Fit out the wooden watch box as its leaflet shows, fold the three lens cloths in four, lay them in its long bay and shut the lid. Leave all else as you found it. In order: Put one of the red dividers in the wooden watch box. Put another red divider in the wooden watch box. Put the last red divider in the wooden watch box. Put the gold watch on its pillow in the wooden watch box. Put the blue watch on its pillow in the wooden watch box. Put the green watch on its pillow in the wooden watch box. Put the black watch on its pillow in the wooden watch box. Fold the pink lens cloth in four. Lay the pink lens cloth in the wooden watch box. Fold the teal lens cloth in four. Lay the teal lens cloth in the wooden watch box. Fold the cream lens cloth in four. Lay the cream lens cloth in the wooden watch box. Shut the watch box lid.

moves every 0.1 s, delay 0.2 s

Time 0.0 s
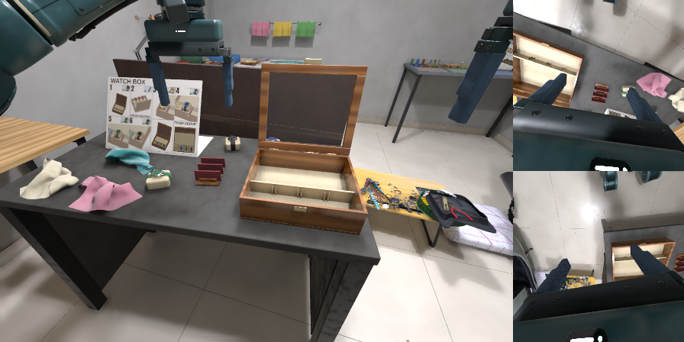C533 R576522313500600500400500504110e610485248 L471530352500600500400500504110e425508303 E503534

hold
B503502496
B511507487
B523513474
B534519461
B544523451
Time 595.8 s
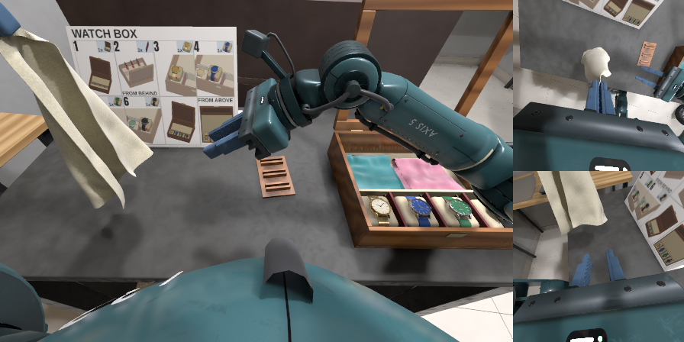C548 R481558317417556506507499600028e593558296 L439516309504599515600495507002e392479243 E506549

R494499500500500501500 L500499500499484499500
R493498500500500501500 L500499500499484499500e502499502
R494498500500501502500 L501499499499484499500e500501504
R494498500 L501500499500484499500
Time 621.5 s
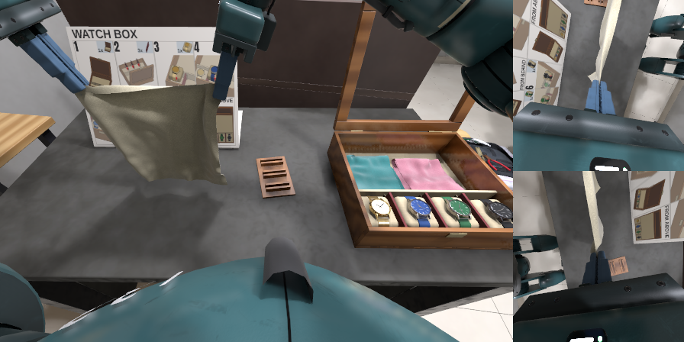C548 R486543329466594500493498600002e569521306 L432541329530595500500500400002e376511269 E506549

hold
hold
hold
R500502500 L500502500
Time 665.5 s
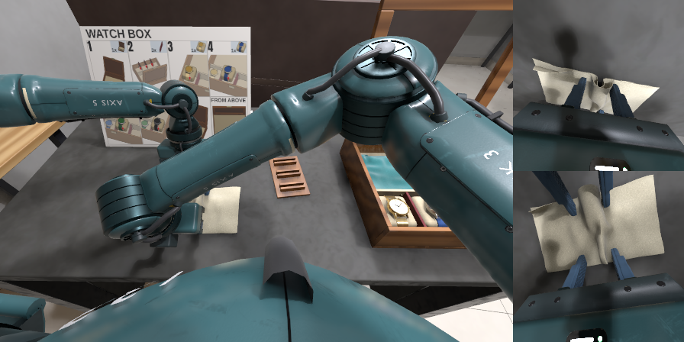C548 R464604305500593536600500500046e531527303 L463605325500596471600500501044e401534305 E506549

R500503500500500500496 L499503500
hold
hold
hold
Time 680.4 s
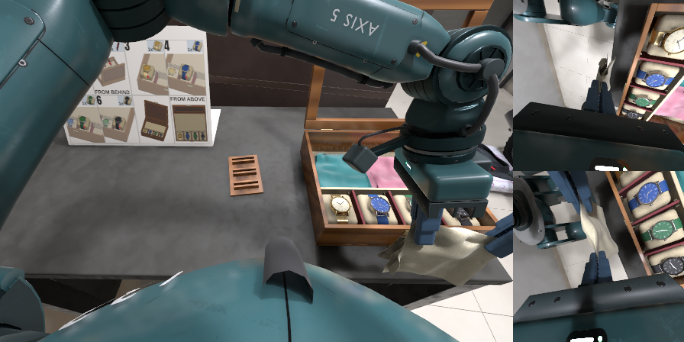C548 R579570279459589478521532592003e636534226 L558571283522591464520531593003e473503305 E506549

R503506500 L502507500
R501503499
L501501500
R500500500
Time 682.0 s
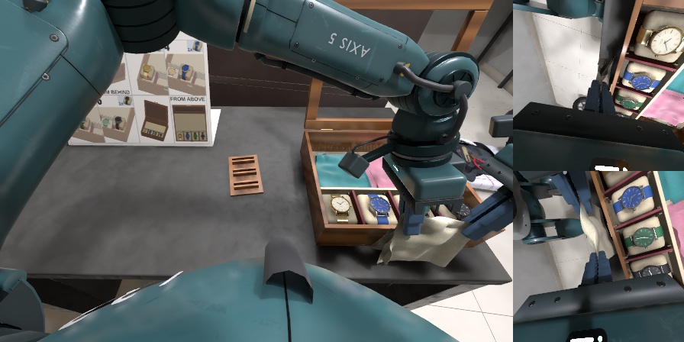C548 R581576289461590479513528595003e636536235 L560577291525592470512528595003e474505306 E506549

R500502516503497500500e499499513 L500502514503497500500
R500501515503498500500 L500502514502497500500
R500502515502498499500 L500501515502498500500
R500502516502498499500 L500501514502498500500
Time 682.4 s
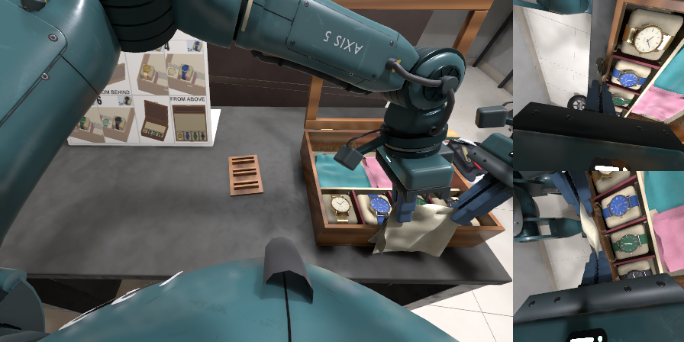C548 R581577295462591480509525597003e636537241 L560578297527593474509524597003e473504306 E506549

R500502516502498500500 L500502514502498500500
R500502515502499500500 L501502514502498500500
R500502515502499500500 L501502515502499500500
R500502516502498500500 L500503515502499500500
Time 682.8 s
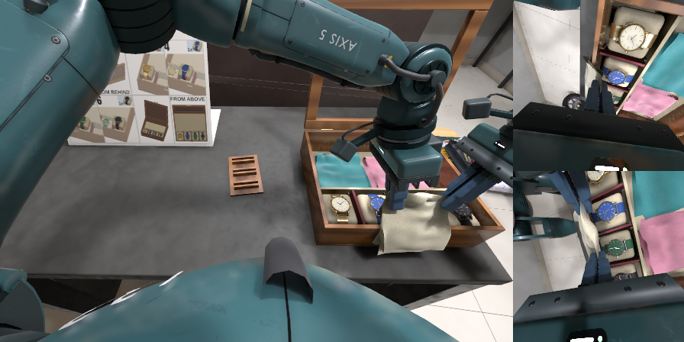C548 R581578302463591482506522597003e635538246 L559578303528593477506522597003e473505306 E506549

R500502516502498500500 L500503515503499500500
R500503515502499500500 L500502514503499500500
R501503515503499500500 L501502514502499499500
R500504515 L500504515502499500500
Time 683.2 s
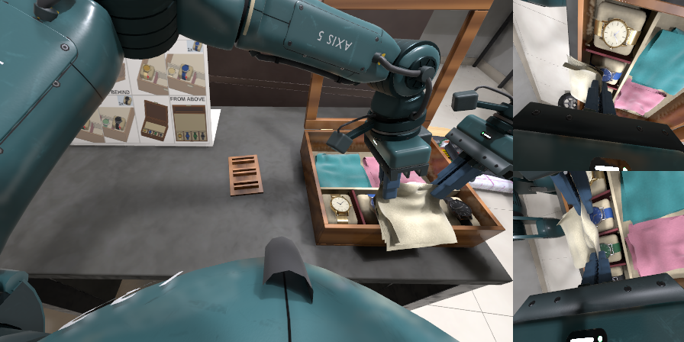C548 R581579309464592484504519598003e633539252 L559579309528594481504519598003e474506307 E506549

R500504515502499500500 L500504515502499500500
R500505515502499500500 L500504514502499500500
R500505515502499500500 L501505515502499500500
R500504515502499500500 L501505514502499500500
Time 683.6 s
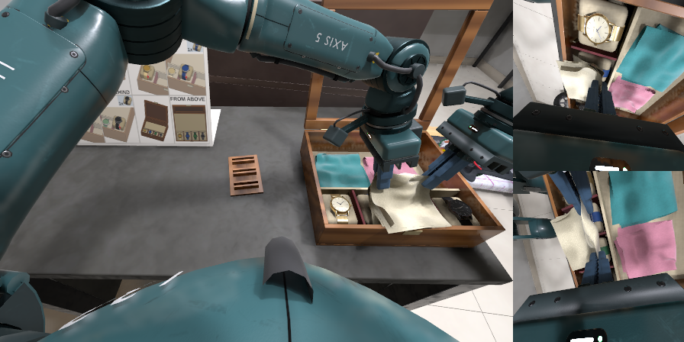C548 R581580316464592486503516599003e632540257 L559581316529595484503515599003e474508307 E506549

R500504514502500500500 L500504513
R500504513502500500500 L500503512502499500500
R500503510 L500503510
R500502507501499500500 L501502507
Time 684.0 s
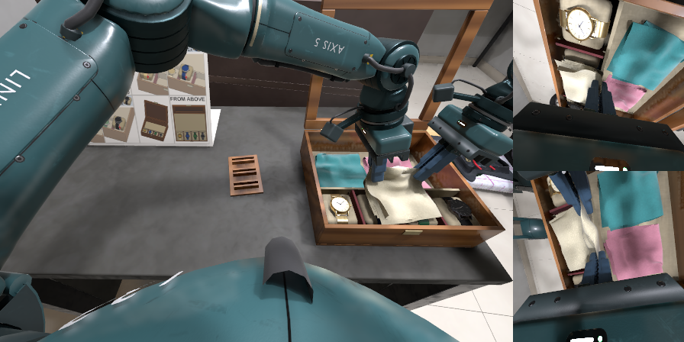C548 R581582322464593488502514599003e630541260 L559583321529595487502513599003e475510308 E506549

L500501504
hold
hold
hold
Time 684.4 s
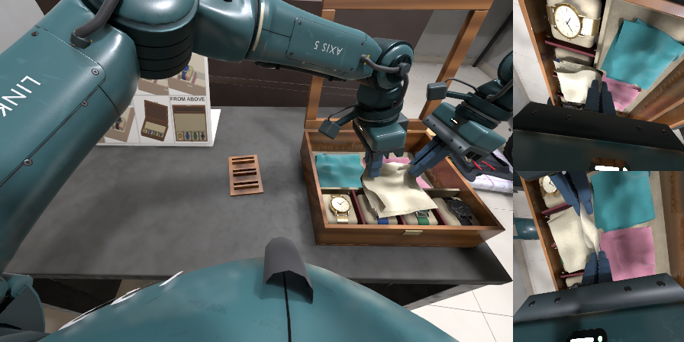C548 R581583325464593489501512599003e629542263 L560584325529595488501512599003e475512308 E506549

R500500501
R500501502501500500500 L500501502501500500500
R500503504 L500503504
R500503505501500500500 L500504505501500499500
R500503506501500500500 L500504506501500499500
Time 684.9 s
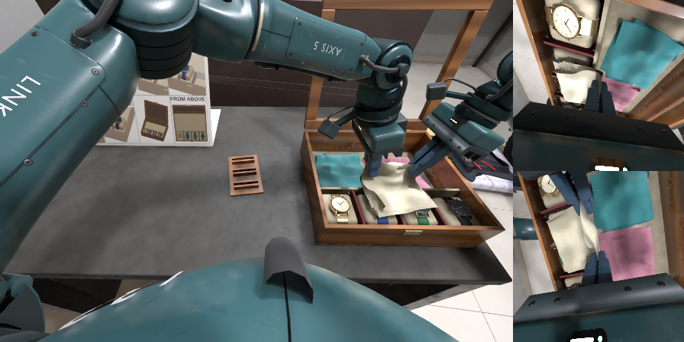C548 R581583325464593490502511599003e629542263 L559584325529595489501511599003e475512308 E506549

R500503505502500500500 L500503506502500500500
R500504505 L501503505
R500504505501500500500 L501503504501500500500
R499504505501500500500 L500503505501500500500
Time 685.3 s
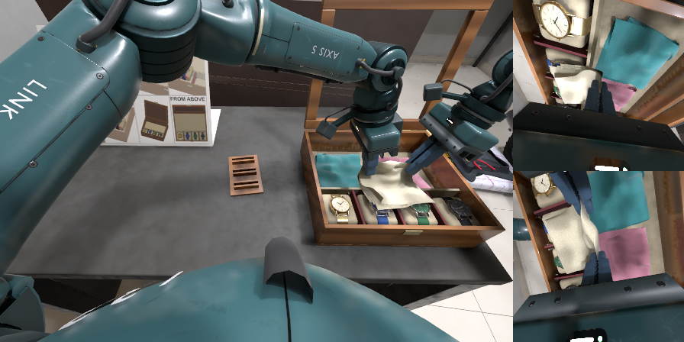C548 R581585328464593492502509600003e629542264 L560585328529595491501509600003e476513308 E506549

R500503505502500500500 L500503506502500500500
R501503505 L500503505502500500500
R500503505502500500500 L500504505
R499503505 L500503505501500500500
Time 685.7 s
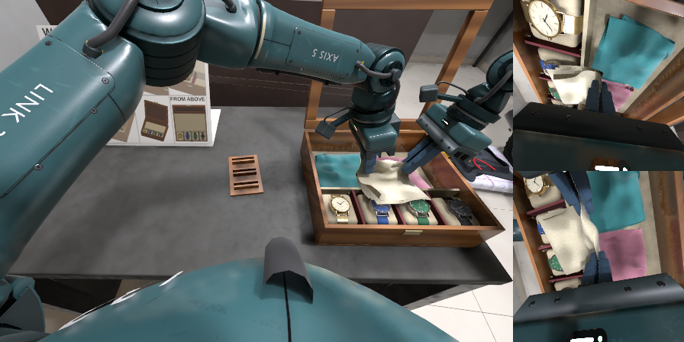C548 R581586330464593494502508600003e628543265 L560587330529595493501507600003e476514308 E506549

R500503505 L500503505502500500500
R500503506501500500500 L500503505502500500500
R500503506502500500500 L500503505
R500503505502500500500 L500503506502500500500
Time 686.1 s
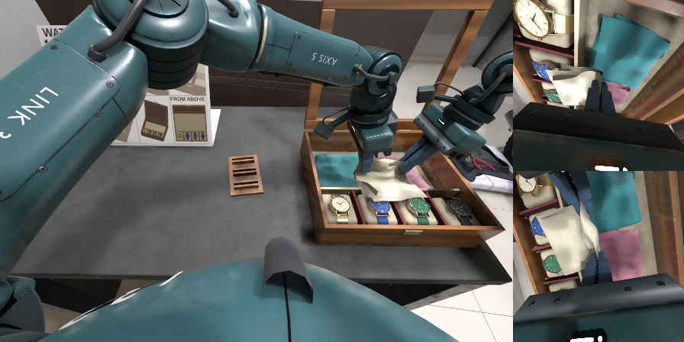C548 R581588332464593495502506600003e628544266 L559588332529596495501505600003e477515308 E506549

R500503505502500500500 L500503506
R500503505502499500500 L501503505502500500500
R500503506502499500500 L500503505502500500500
R500502506502500500500 L500503506502500500500
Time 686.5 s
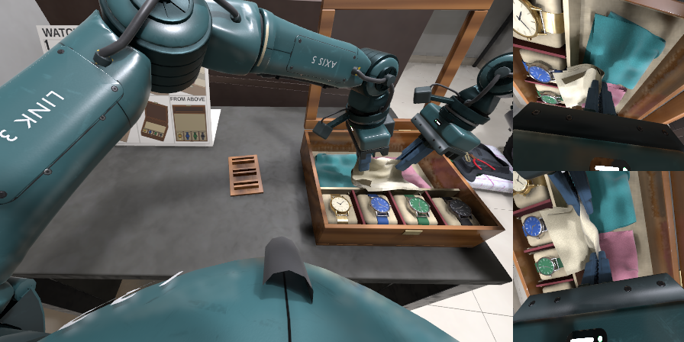C548 R581589334464593498502503600003e627544266 L559589334529596497502503600003e477516308 E506549

R500502505502500500500 L500502506502500500500
R500503505502500500500 L500502506502500500500
R500503505502500500500 L500503505502500500500
R500503506502500500500 L500503505
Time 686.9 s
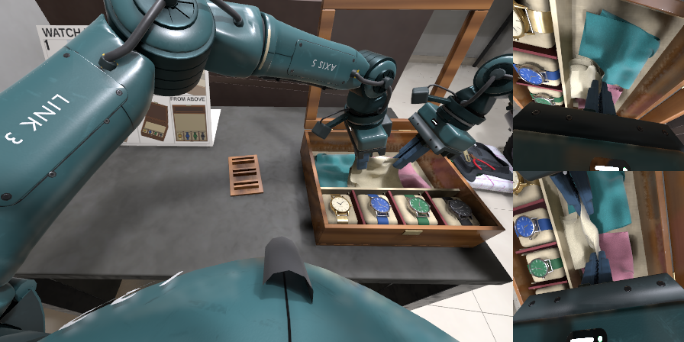C548 R581590337464593500502500600003e627545267 L560591337529596500502500600003e478516308 E506549

R500503506502500500500 L500503505502500500500
R500503505502500500500 L500503506
R500503505502500500500 L501503505502500500500
R500503505502500500500 L500503505502500500500
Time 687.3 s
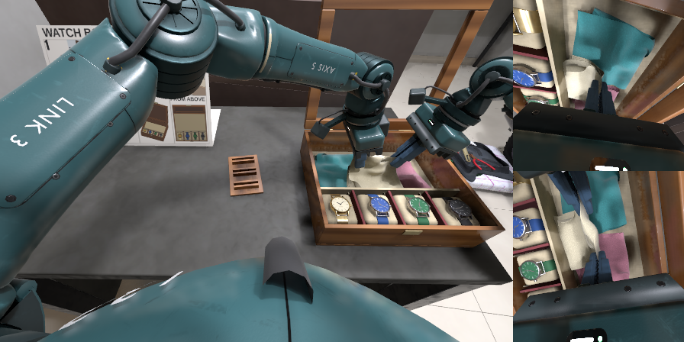C548 R581591339464593503502498600003e626545268 L559592339529596502502497600003e478517308 E506549

R500503505502500500500 L500503505502500500500
R500503505502500500500 L500503506502500499500
R500504505502500500500 L501504505502500499500
R500504505502500500500 L500504505502500500500
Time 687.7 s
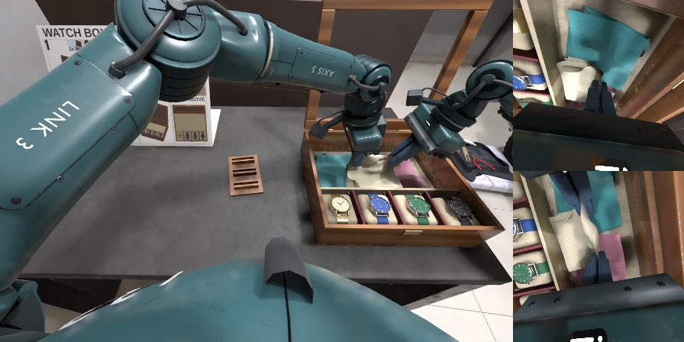C548 R581593341464593505502495600003e626546268 L560593341529596504502495600003e479518308 E506549

R500504505503500500500 L500504505503500500500
R500504505 L500504505
R500504505502500500500 L500504505502499500500
R500504505502500500500 L500504505502500500500
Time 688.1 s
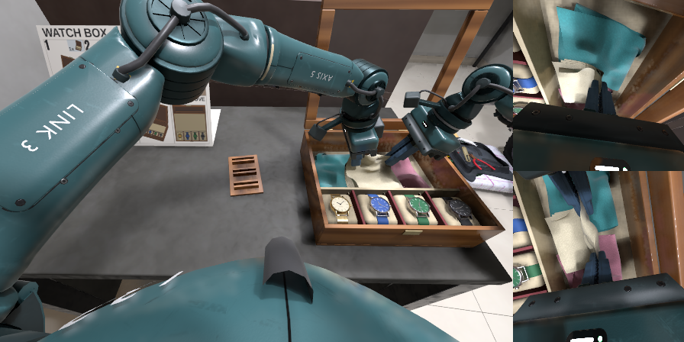C548 R581594343464593509502492600003e625547269 L560595343529595508502491600003e479519308 E506549

R500504504503500500500 L500504504503500500500
R500504504503499500500e501498499 L500504504503500500500e499503501
R500505503503499500500 L500505503503500500500e499505502
R500505503503500500500 L500505503502500500500e498506502
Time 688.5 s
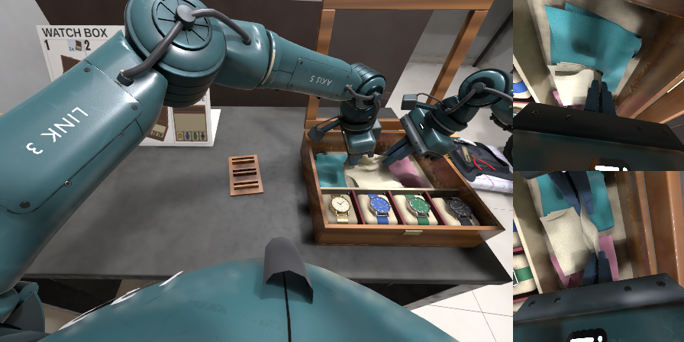C548 R581596345464593511502488599003e625547269 L560597345529595511501488599003e480520308 E506549

R500504502 L500504502502500500500e499503501
R500503502502500500500 L500503502502500500500e500502501
hold
L500501501
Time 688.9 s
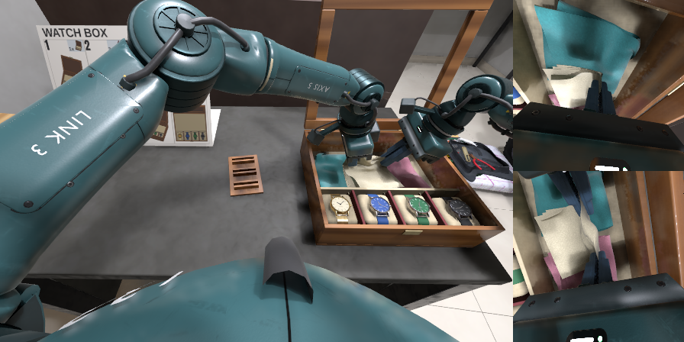C548 R581598347464592514502485599003e626547268 L559599346529595514502485599003e479522309 E506549

hold
hold
R500500500500500500514 L500499500500500500511
R500499500501500500511 L500499500501500500500
R500499501501500500518 L500499500501500500521
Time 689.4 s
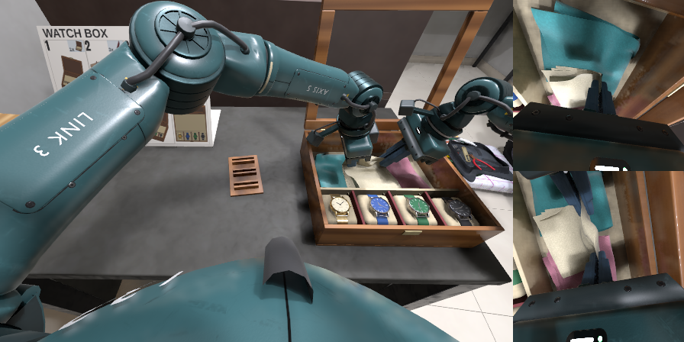C548 R581599347464592515502484599004e626548268 L559599347529595515502484599003e479522309 E506549

R500499501501500500500 L500499500501500500500
R500499501 L500499501501500500500
hold
hold
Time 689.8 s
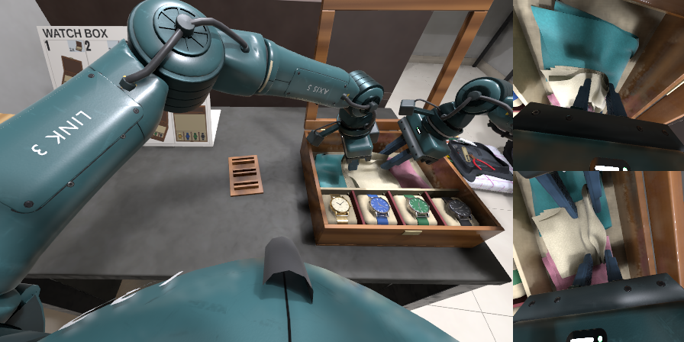C548 R581598347464592516502483599027e626548268 L559599347529594516502483599028e479522309 E506549

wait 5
R500499501502500500500 L500499501501500500500
R500497503503500500500 L500498503502500500500
R500496504504500500500 L500496504504500500500
R500495506504500500500 L500494506505500500500
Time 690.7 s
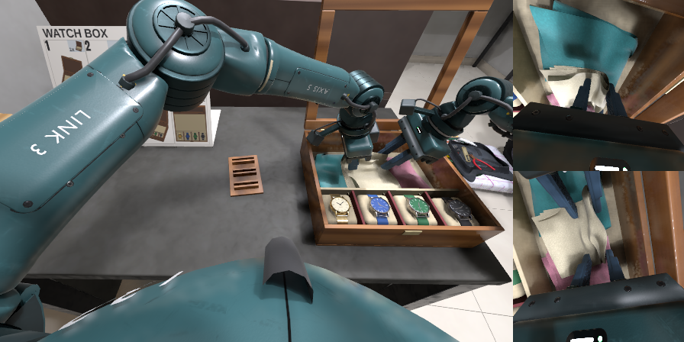C548 R581598347464592518502482598027e626547268 L559599347529594517502482598028e479521309 E506549

R500494506504500499500 L501493506505500500500
R500492506504500500500 L500493505504500500500e499497500
R500491504504500500500 L500491504503500500500e497498501
R500489503503500500500 L500489504503500500500e496497501
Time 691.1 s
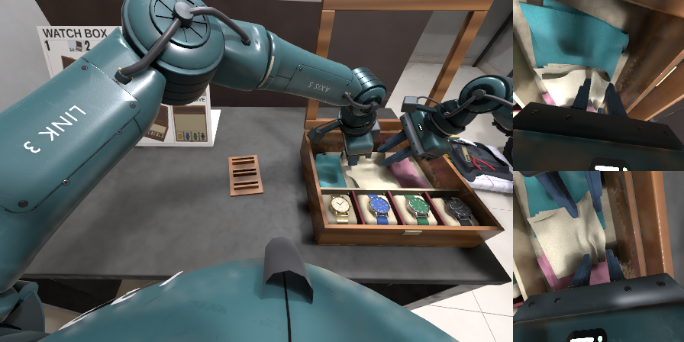C548 R581596349464591523502476597027e626547267 L560596349529593523502476597028e480519308 E506549

R500487501502500500500 L500487502
R500486499 L500486499
R500485496 L500484496
R500483494498500500500 L500484494499500500500
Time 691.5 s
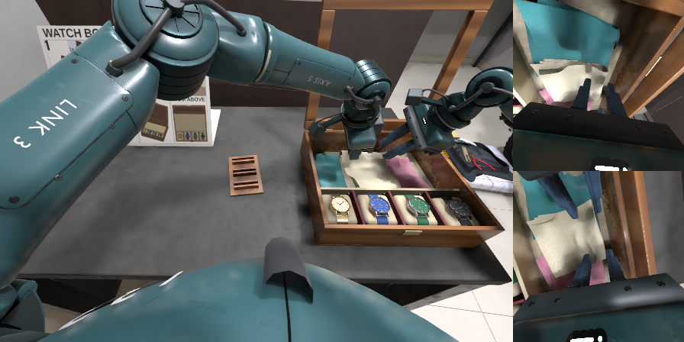C548 R581591351464589527502472596027e627546266 L560592351529592527502472596028e478517308 E506549

R500482492 L500482492498500500500
R500482492497500500500 L500482491497500500500
R500483492 L500483492497500500500
R500485493498500500500 L500486493497500500500
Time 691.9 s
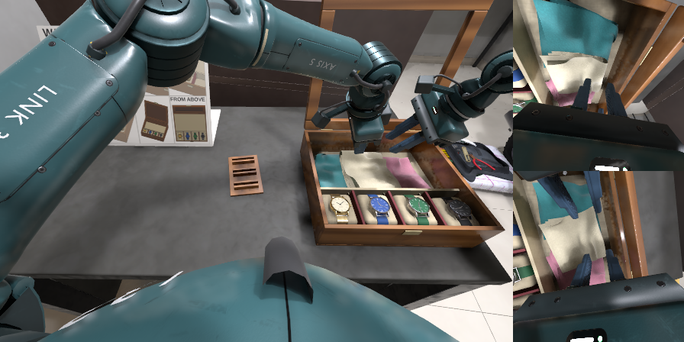C548 R581583348464590525502474596027e628543265 L560584348529592525502474596028e476512307 E506549

R500489494498500500500 L500488494
R500491496 L500491495499500500500
R500495498499500500500
hold
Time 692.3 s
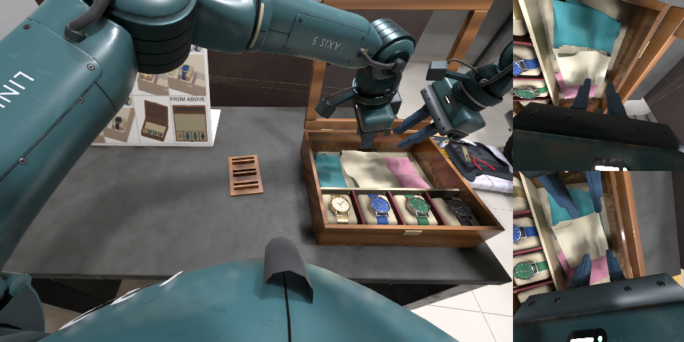C548 R581578345464591523502476597027e628541265 L560578345529593522502476597028e476509307 E506549

hold
hold
R500494500501501499505 L491495497500500501505
R500486500502501498504 L482490493500499501507
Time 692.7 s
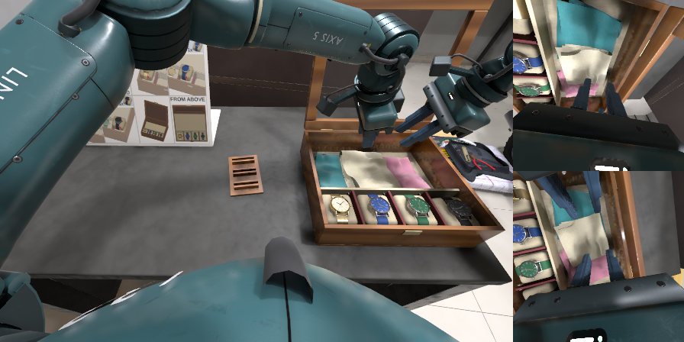C548 R581576345464591522502477597027e628541265 L560577345529593522502477597028e475509307 E506549

R500477500504502497500 L472485490499499502500
R500473500505502496500 L466483487499499502504
R500471501506503496500 L463481486499500503500
R499471501505503496504 L462482486499500503504
